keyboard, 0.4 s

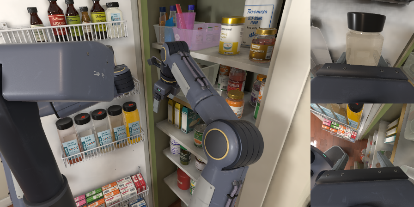R 20 341 651, -15 93 35, 63 -18 76, 90. L -214 236 770, -44 9 89, 90 0 45, 70. Camera 1648, -2 47 88, 100 4 0

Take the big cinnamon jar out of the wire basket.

R> r2 s12 k1 q5 L> d3 r21 s6 i3 j2 x10
